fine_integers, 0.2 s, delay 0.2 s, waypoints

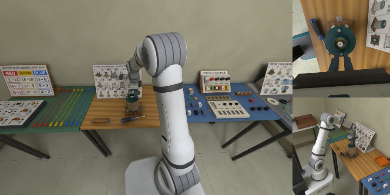R 572 89 179, 0 0 -100, 98 -18 0, 13. Base. Camera 3 133 710, 69 -15 -71, -21 -98 0
57223,8950,17853,-24113,-20118,-33,1279,0,0,0

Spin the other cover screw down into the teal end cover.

58250,14586,17924,-24065,-20198,12,1279,-22,-5,6
